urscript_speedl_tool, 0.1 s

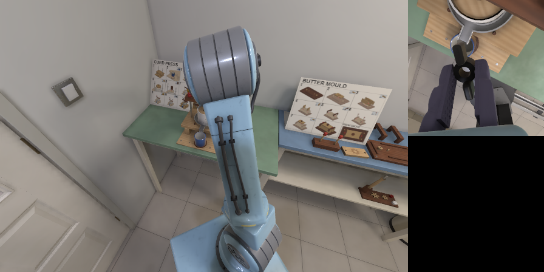R 35 417 608, -16 92 36, 94 3 33, 21. Base. Head -23 46. Camera 677, 0 72 70, 100 0 0

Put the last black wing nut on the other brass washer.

speedl(in_tool([0.220, -0.062, 0.009, 0.07, 0.00, -0.31]), a=5)
rq_move(255)
set_base([0.000, 0.000, 0.00])
set_head([0.00, 0.00])
